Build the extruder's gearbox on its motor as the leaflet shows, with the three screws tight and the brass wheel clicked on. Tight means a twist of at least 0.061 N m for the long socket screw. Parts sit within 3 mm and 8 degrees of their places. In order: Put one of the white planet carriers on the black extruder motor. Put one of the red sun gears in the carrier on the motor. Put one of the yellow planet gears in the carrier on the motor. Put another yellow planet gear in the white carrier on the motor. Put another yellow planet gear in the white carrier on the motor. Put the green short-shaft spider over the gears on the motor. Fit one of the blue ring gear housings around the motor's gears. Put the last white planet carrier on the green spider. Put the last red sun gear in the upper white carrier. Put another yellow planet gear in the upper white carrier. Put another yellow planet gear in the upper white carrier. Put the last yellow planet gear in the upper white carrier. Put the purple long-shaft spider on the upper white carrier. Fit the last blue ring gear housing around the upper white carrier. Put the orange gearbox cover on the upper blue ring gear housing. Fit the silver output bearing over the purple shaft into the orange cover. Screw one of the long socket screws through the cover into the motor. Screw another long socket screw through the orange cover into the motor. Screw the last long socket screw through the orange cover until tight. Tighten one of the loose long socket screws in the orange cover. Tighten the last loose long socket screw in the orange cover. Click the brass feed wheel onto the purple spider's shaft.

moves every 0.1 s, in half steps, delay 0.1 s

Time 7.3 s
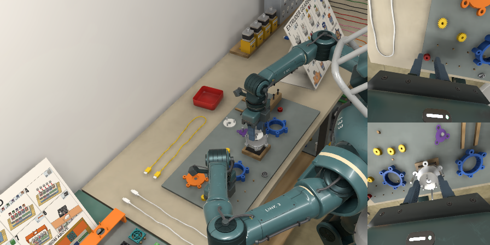C542 R535775528501600500560500580046e596718571 L500788462501600499559500580030e502717389

R502510499501504497500 L499514492500456500500
R502518499 L499526492500466500500
R500520500 L500534496500486500500
R500522500 L500526500
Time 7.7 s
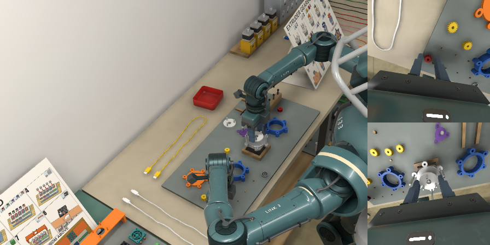C542 R535778528502600500561499579046e595718571 L500792461501600499541500591030e503718388

R500520500
R500514500 L500502500
R500506500
hold
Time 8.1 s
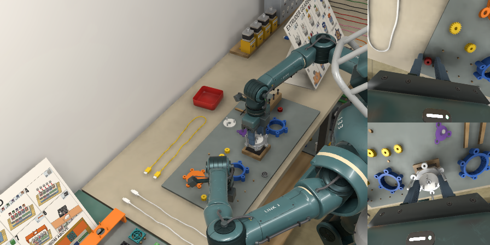C542 R535781528502600500561499579046e595720571 L500795461501600499541500591030e502719389

hold
R500504500500500500510 L500500500500500500470
R500504500500500500509
hold
R500500500
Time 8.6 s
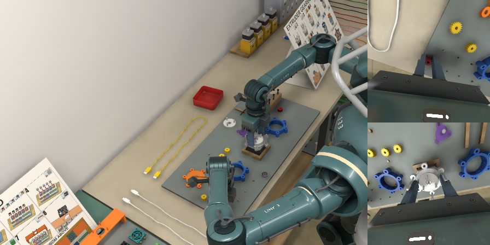C542 R535781528502600500561499579055e595721571 L500795461501600499541500591017e502719389

hold
hold
R500488500 L502490506
R500464500 L506472515500502500500
R499438503500502500500 L519456540500504500500
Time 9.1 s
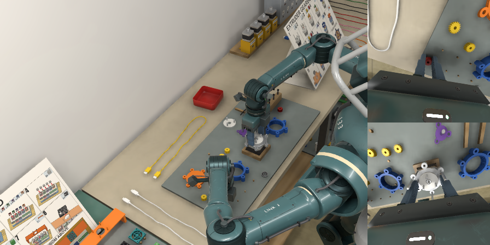C542 R535779528502600500561499579055e595720571 L501793462501600499541500591016e502719389

R501422508500504500500 L537452571500508500500
R507428532500512500500 L547450595500510500500e466456604
R515450565500524500500e539468525 L553450604499510498500
R521482595500536500463 L554450605499510498500
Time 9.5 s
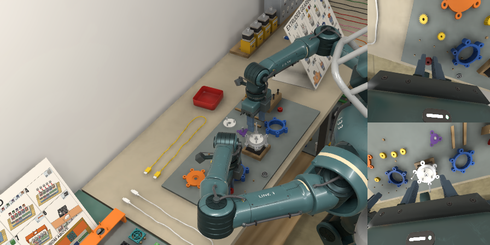C542 R536765532501600500566499575055e597713572 L508783477500600499546501589016e497713402

R523510610500544500500 L553450604500510500500
R524526618500546500500 L553450604502510499500
R526532617500546500500 L553450604502510499500
R526532617500544500500 L553452604502510499500e521466611
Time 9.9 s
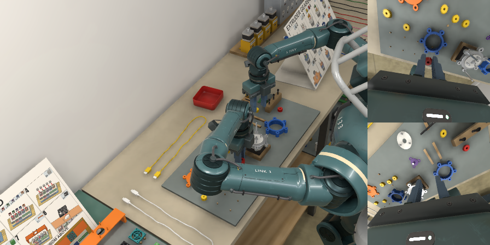C542 R541767555501600499586499551029e609713580 L519772499500600499552501585016e495705427

R526530617500544500500 L551452604500510500500
R524530618500546500500 L549462601500508500500
R524530618503546501500 L545484592502508499500
R521538606503542501500 L536512569502506499500
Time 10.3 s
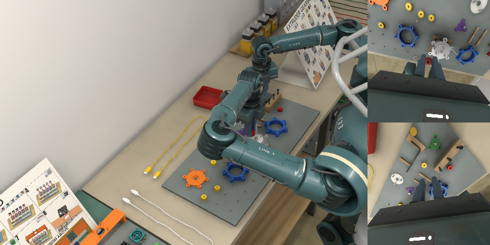C542 R547774580501600499598499520018e620717585 L530764521500600498557501582016e500699450

R520548587502534499500 L519538540502504499500
R512552558500522500500 L507550517
R505550528500510500500 L500548504
R501538508 L501534502
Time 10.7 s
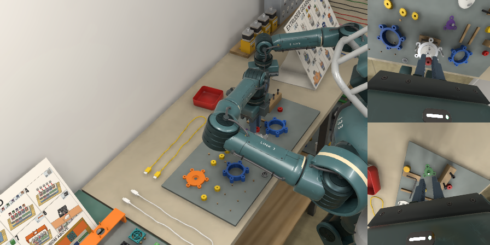C542 R550783596501600499600499499018e624722587 L534771529501600499560500580016e504703460

R501518502
hold
hold
R499500498 L499500498
hold
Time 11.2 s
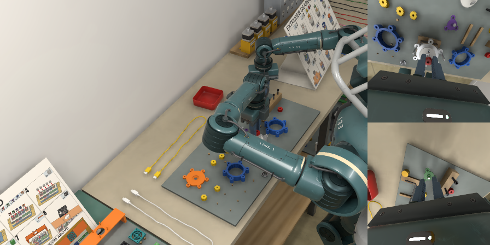C542 R550787596501600499600499499018e624724587 L534774529500600499560500580016e503705461

hold
hold
R501500497500502500500
hold
R500500500
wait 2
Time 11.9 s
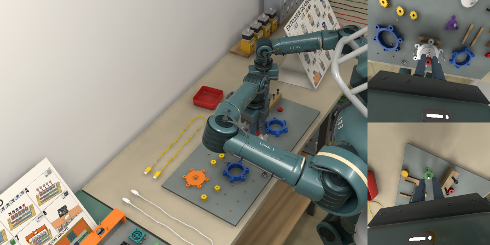C542 R550787596501600499600499498018e624724587 L534774528500600499560500580016e503705461

L497506499
L497510499499498503500
L499516498
L500518500e502500506
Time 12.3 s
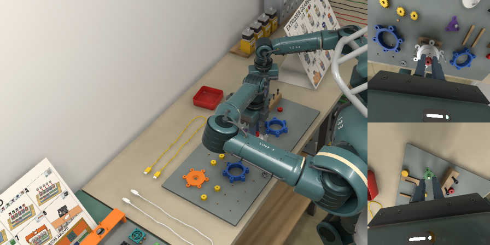C542 R550787596501600499600499498018e624724587 L533776528499600499559501581016e503705461

L500520500
L500518500
L500512500
L500504500
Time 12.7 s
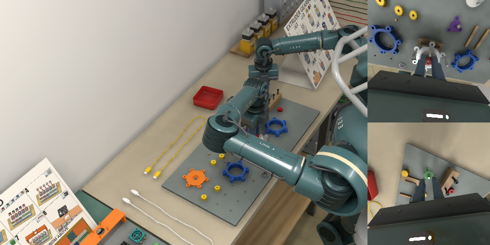C542 R550787596501600499600499498018e624724587 L533780528499600499559501581016e503706462

hold
hold
L500500500500500500510
L500500500500500500508
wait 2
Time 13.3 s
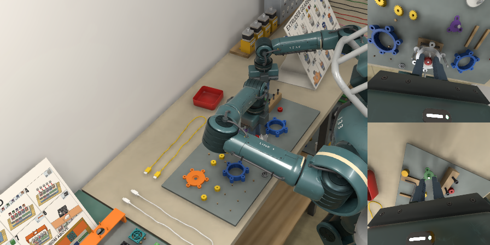C542 R550787596501600499600499498018e624724587 L533780528499600499559501581026e503706462

L500488500
L500466500
L494444501500492500500
L478430500500478500500
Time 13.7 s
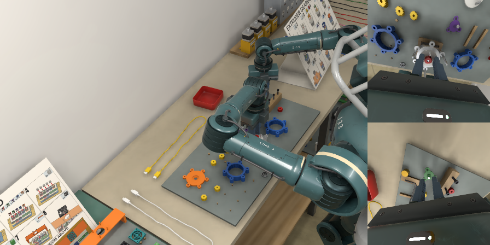C542 R550787596501600499600499498018e624724587 L533777528499600499559501581024e503705462

L457440501500460500500
L436472499500440500500
L422510501499424498500e492500482
L414536502500416500500
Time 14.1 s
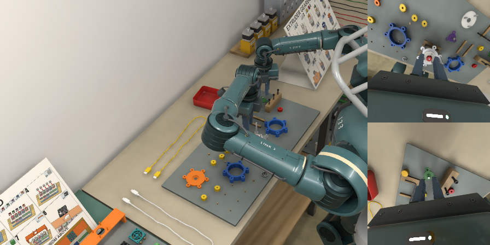C542 R550787596501600499600499498018e624724587 L525766528499600499535501594024e503700457

L424552500500426500505
L445562499500446500500
L467564499500468500500
L485560500501484502500
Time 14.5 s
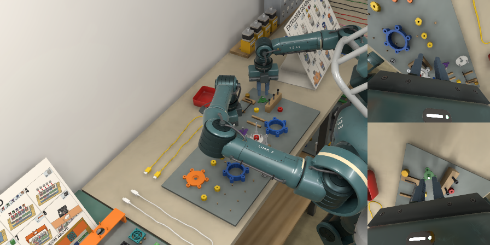C542 R550787596501600499600499498018e624724587 L510775528500600499484501599029e501704455

L494552501
L498548501500498500500
L501534502
L500516500
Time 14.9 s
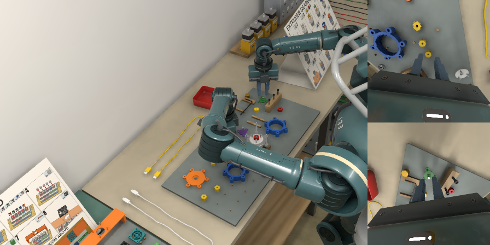C542 R550787596501600499600499498018e624724587 L508787528500600499477501597029e500710457

L500504500
hold
hold
hold
L499510498500504500500
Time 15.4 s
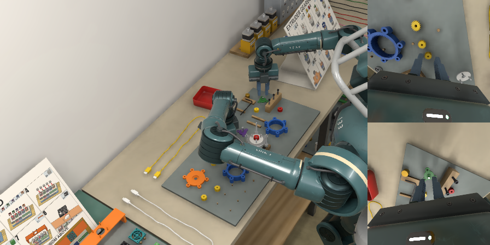C542 R550787596501600499600499498018e624724587 L508789528500600499477501597029e500711457

L499520498500508500500
L499526498
L500524500
L500516500
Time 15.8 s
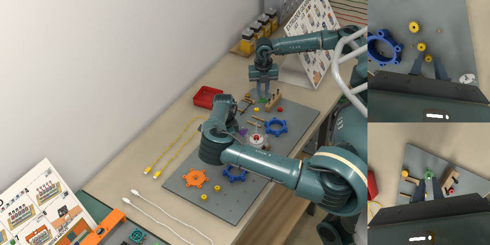C542 R550787596501600499600499498018e624724587 L508793528500600499480501598029e500713457

L500508500500500500471
hold
hold
hold
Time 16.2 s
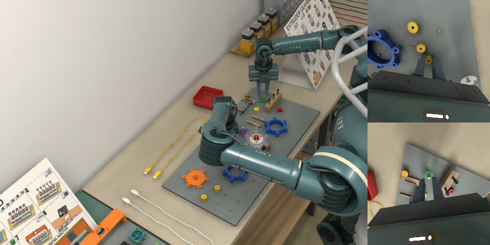C542 R550787596501600499600499498018e624724587 L508795528500600499480501598017e499715458

hold
hold
L500496500
L500476500
L500452500500502500500
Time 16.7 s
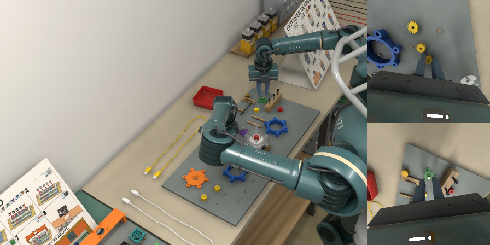C542 R550787596501600499600499498018e624724587 L508794528500600499480501598016e499714458

L504428500500506500500e504460494
L516414502500516500500e507450491
L535412505500538500500
L554420505500558500500
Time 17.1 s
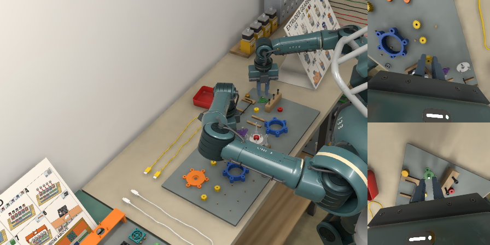C542 R550787596501600499600499498018e624724587 L510779528500600500488500599016e500707456

L573432508500578500500
L579452508500588500500
L572490506500578500500
L554526505500558500500
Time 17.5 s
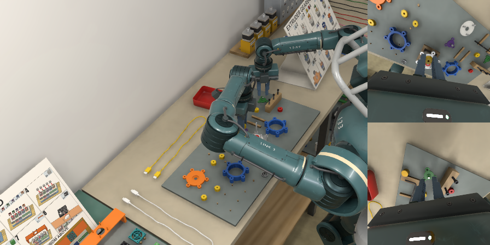C542 R550787596501600499600499498018e624724587 L525766530500600499543501590016e503701458

L530544505500532500500
L512542502500514500500e503512512
L502526499e500508504
Le500500500
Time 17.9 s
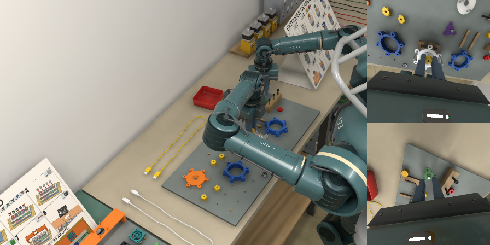C542 R550787596501600499600499498018e624724587 L530774530499600499561501579016e504704462

L500500500
hold
hold
hold
L500510500500498500500
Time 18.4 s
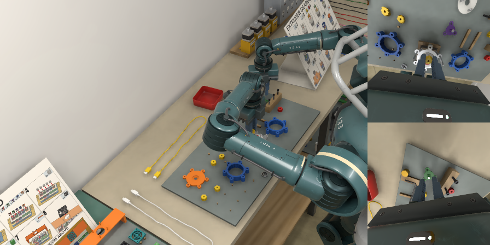C542 R550787596501600499600499498018e624724587 L531775530499600499561501579016e504704462

L500520500
L500526500500498500500
L500526500500498500500
hold
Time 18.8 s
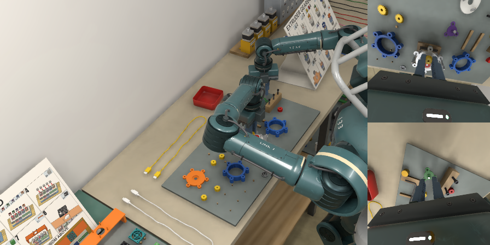C542 R550787596501600499600499498018e624724587 L530778530499600499560501580016e503706462

L500506500
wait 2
L500502500500498500510
L500502500500498500508
L500502500500500500500
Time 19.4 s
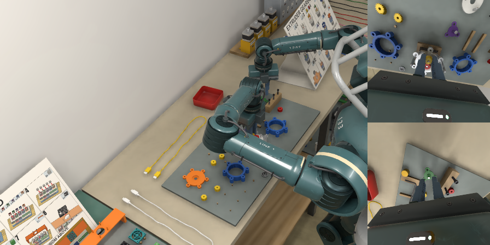C542 R550787596501600499600499498018e624724587 L531780530499600499559501580020e503707463

hold
L500486500
L500464500
L496440500
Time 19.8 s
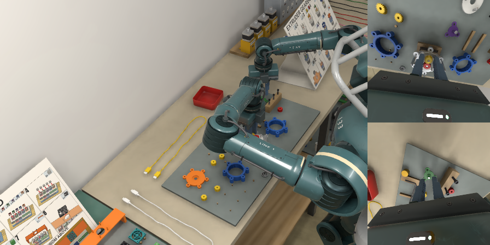C542 R550787596501600499600499498018e624724587 L531778530499600499559501580024e503707462

L488424497500498500500
L465442489500494500500
L432488477500488500500
L409534469500484500505
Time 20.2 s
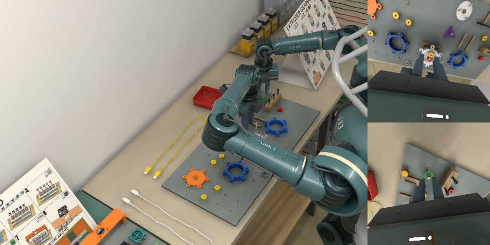C542 R550787596501600499600499498018e624724587 L526766529499600499557501582024e503701459

L402560468499482498500e474528455
L417572472500484500500
L437574479500488500500
L460568487500492500500
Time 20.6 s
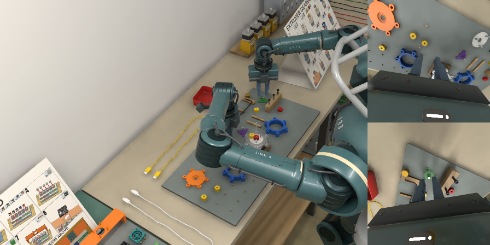C542 R550787596501600499600499498018e624724587 L507778523500600499547501588029e498707450

L478558494
L493540499
L500518500
hold
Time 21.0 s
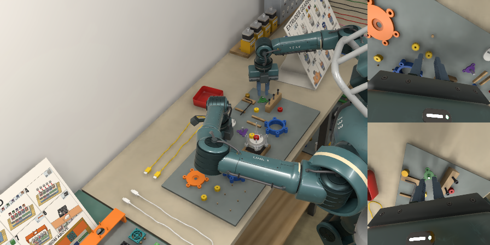C542 R550787596501600499600499498018e624724587 L503789521500600499545501589029e496713449

hold
hold
hold
L502500499
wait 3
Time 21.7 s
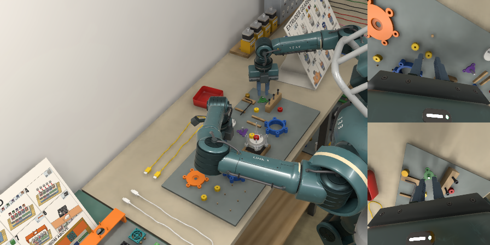C542 R550787596501600499600499498018e624724587 L503789521500600499545501589029e496713449

L500510500500502500500
L500522500500504500500
L500528500
L500526500
L500516500
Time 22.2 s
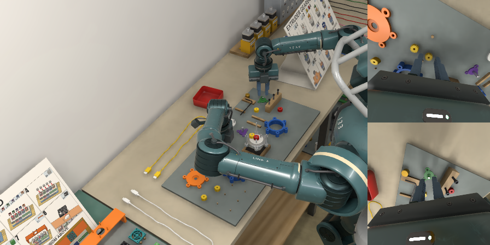C542 R550787596501600499600499498018e624724587 L503793521500600499547501588029e496715449

L500508500500500500471
hold
hold
hold
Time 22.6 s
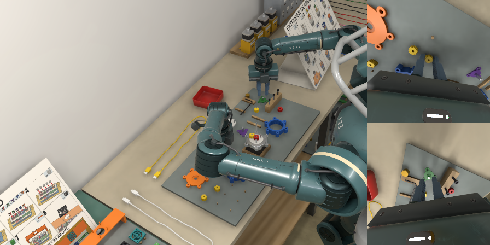C542 R550787596501600499600499498018e624724587 L503795521500600499547501588017e496716450

L500494500
L500474500
L500448500
L500428500
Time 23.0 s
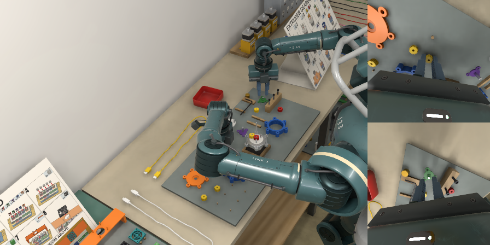C542 R550787596501600499600499498018e624724587 L503793521500600499547501588016e496715449

L503416501
L510412502498494501500e509452496
L527414506498482501500e513450505
L559434512498460501500e518454516
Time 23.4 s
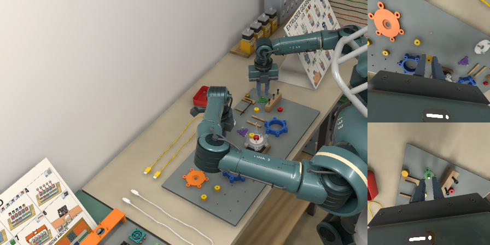C542 R550787596501600499600499498018e624724587 L504776522500600499545501589016e497707448

L589456521500438500500
L611478525499422498500
L618494528499416498500
L606514524500424500500
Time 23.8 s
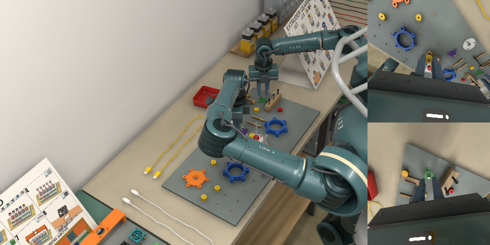C542 R550787596501600499600499498018e624724587 L520766525500600499507501600016e502699454

L584532519500438500500
L550542509499462498500e516502532
L521542504501484497500
L504528500502496499500
